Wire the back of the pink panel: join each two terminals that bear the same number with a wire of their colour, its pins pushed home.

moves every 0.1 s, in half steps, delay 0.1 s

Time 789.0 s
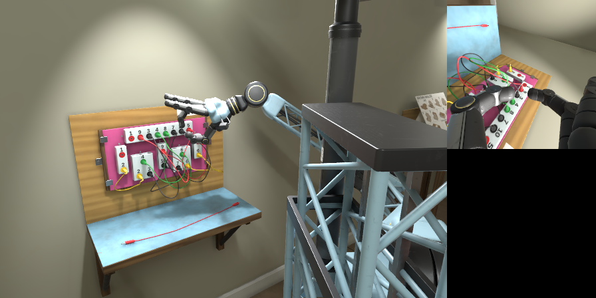C517 R466562501411545494459414469021t500476658i530625657m500521660r470623659e623594474

R516484453520486469500e469410500
R512498452520484472500
R505506453520484475500
R496520448524482479500e466452500
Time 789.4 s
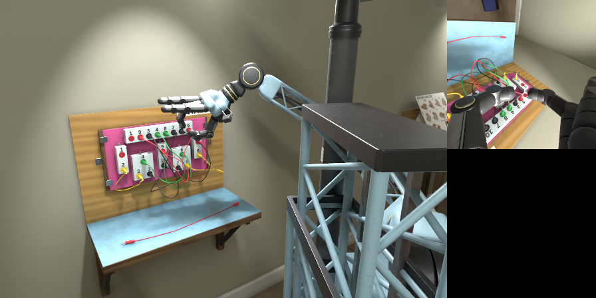C517 R469560492423563493446430453021t500476658i530625657m500521660r470623659e620578473

R490534445526480483500e467468501
R485546445528478486500e465484504
R481552443528478489500e465486504
R481556440528478489500e465488504
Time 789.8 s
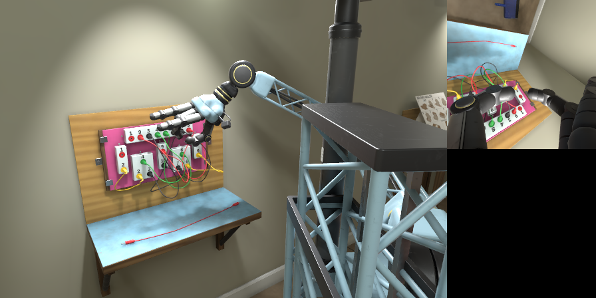C517 R467567481432574496446447435021t500476658i530625657m500521660r470623659e617571473

R482556442528480489500e465488504
R479556442528478489500
R475560446527478490500
R472568457524476493500e453500507
